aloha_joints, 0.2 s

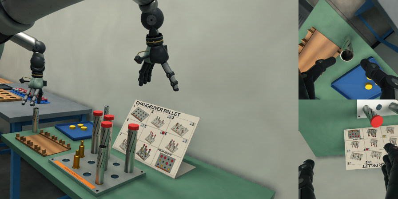R joints 144 64 -133 105 -74 10 37, 562 -425 426, 35 0 -94, 1 100 0, 126, tips 0 -75 145, 23 74 147, 0 74 147, -23 74 147. L joints 106 60 -127 102 -66 2 -10, 488 396 181, 0 1 -100, 77 64 1, 46, tips 0 32 144, 23 -101 131, 0 -31 146, -23 -102 130. Torso joints 876. Base. Camera -156 -985 524, 76 63 -18, 65 -75 12
[1.849, 1.054, -2.215, 1.783, -1.157, 0.039, -0.179, 0.36, 0.000, 0.032, 0.144, 0.023, -0.101, 0.131, 0.000, -0.031, 0.146, -0.023, -0.102, 0.130, 2.505, 1.120, -2.328, 1.824, -1.290, 0.176, 0.643, 1.00, 0.000, -0.075, 0.145, 0.023, 0.074, 0.147, 0.000, 0.074, 0.147, -0.023, 0.074, 0.147, 0.876, 0.000, 0.000, 0.000]

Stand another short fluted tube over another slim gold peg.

[1.776, 1.052, -2.176, 1.764, -1.138, 0.007, -0.186, 0.36, 0.000, 0.032, 0.144, 0.023, -0.103, 0.128, 0.000, -0.031, 0.146, -0.023, -0.102, 0.130, 2.504, 1.120, -2.328, 1.824, -1.289, 0.176, 0.643, 1.00, 0.000, -0.075, 0.145, 0.023, 0.074, 0.147, 0.000, 0.074, 0.147, -0.023, 0.074, 0.147, 0.876, 0.000, 0.000, 0.000]
